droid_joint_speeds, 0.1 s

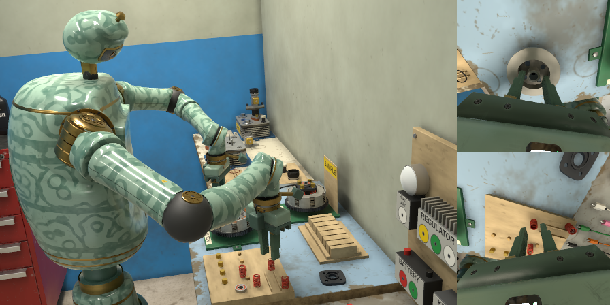R joints 67 50 -73 107 105 -108 59, 449 -244 910, 1 1 -100, 50 -87 0, 27. L joints 79 50 -99 119 97 -92 71, 381 209 877, 0 0 -100, -47 -88 0, 35. Torso joints 354. Base. Camera 242 -1300 1519, 11 94 -31, 99 -14 -7

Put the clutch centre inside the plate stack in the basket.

[-0.09, -0.01, 0.00, -0.04, -0.13, 0.10, -0.07, 0.75, -0.06, -0.04, -0.02, -0.03, -0.09, 0.05, 0.00, 0.68, 0.000, 0.000, 0.000, 0.00]
